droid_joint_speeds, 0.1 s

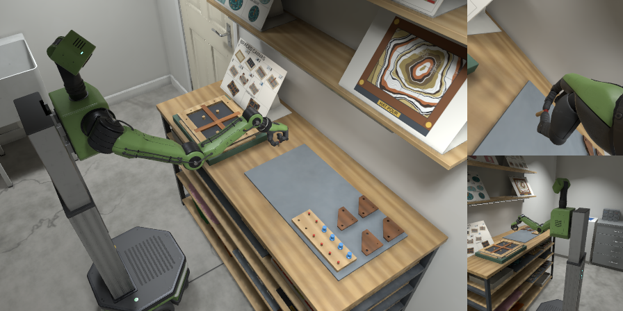R joints 48 11 64 -70 -11, 729 -300 120, 8 -26 -96, 100 2 7, 0, tips 18 36 106, 20 54 108, 6 44 63, -10 42 56. Torso joints 739. Base. Camera -67 -1297 1294, 35 63 -70, 84 -54 -6

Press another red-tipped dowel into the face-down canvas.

[-0.01, 0.00, 0.01, -0.01, 0.00, 1.00, 0.000, 0.000, 0.000, 0.000, 0.000, 0.000, 0.000, 0.000, 0.000, 0.000, 0.000, 0.000, 0.000, -0.104, -0.002, 0.54]
